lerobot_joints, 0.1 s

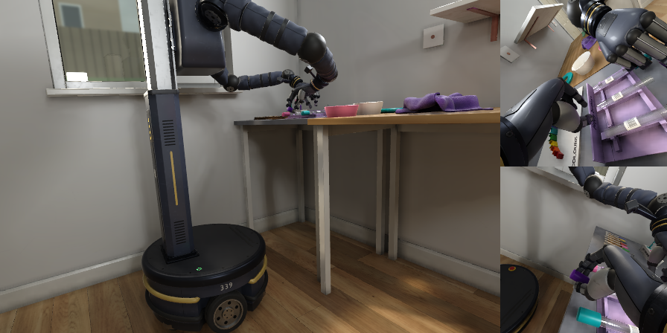R joints 56 30 -71 76 120 -72 -64, 455 -36 826, -38 24 -89, -11 95 30, 15, tips 15 30 124, 24 59 126, 6 59 125, -10 43 55, -22 42 51. L joints 52 24 -55 73 85 -50 -47, 621 22 842, 15 -24 -96, -29 91 -28, 7, tips 15 -31 125, 15 -63 126, 6 -44 74, -10 -40 66, -21 -39 59. Torso joints 673. Base. Camera -304 -1181 807, 41 89 -17, 90 -43 -6
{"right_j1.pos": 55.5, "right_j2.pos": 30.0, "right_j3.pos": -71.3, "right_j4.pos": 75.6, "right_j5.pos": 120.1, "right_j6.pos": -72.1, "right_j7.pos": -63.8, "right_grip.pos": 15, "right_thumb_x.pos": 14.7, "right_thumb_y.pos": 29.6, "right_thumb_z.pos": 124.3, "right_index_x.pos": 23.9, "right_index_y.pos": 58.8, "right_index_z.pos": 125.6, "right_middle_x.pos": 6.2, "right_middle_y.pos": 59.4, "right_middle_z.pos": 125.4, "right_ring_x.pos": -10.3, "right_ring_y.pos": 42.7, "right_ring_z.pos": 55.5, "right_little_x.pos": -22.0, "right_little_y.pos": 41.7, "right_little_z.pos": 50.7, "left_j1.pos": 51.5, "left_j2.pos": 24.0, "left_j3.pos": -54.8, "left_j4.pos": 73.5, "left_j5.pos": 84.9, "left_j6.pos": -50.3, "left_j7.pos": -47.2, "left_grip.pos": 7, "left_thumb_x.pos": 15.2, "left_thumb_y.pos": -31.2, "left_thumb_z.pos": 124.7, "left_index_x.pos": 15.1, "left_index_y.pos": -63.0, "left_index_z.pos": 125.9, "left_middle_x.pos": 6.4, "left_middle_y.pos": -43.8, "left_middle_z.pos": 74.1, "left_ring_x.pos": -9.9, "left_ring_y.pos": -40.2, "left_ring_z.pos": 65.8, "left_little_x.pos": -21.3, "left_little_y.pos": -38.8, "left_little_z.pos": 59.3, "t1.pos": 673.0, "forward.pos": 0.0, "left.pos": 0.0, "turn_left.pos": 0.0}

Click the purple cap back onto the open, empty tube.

{"right_j1.pos": 55.7, "right_j2.pos": 28.0, "right_j3.pos": -71.2, "right_j4.pos": 71.7, "right_j5.pos": 120.5, "right_j6.pos": -73.8, "right_j7.pos": -65.3, "right_grip.pos": 0, "right_thumb_x.pos": 15.4, "right_thumb_y.pos": 41.6, "right_thumb_z.pos": 121.2, "right_index_x.pos": 23.5, "right_index_y.pos": 52.4, "right_index_z.pos": 123.5, "right_middle_x.pos": 6.1, "right_middle_y.pos": 53.3, "right_middle_z.pos": 122.9, "right_ring_x.pos": -10.7, "right_ring_y.pos": 42.2, "right_ring_z.pos": 56.0, "right_little_x.pos": -21.3, "right_little_y.pos": 40.9, "right_little_z.pos": 51.4, "left_j1.pos": 50.7, "left_j2.pos": 23.0, "left_j3.pos": -54.0, "left_j4.pos": 71.4, "left_j5.pos": 87.5, "left_j6.pos": -50.7, "left_j7.pos": -50.9, "left_grip.pos": 8, "left_thumb_x.pos": 15.3, "left_thumb_y.pos": -31.5, "left_thumb_z.pos": 124.7, "left_index_x.pos": 14.9, "left_index_y.pos": -62.1, "left_index_z.pos": 125.9, "left_middle_x.pos": 6.3, "left_middle_y.pos": -43.9, "left_middle_z.pos": 74.2, "left_ring_x.pos": -9.9, "left_ring_y.pos": -40.3, "left_ring_z.pos": 65.8, "left_little_x.pos": -21.1, "left_little_y.pos": -38.8, "left_little_z.pos": 59.3, "t1.pos": 673.0, "forward.pos": 0.0, "left.pos": 0.0, "turn_left.pos": 0.0}
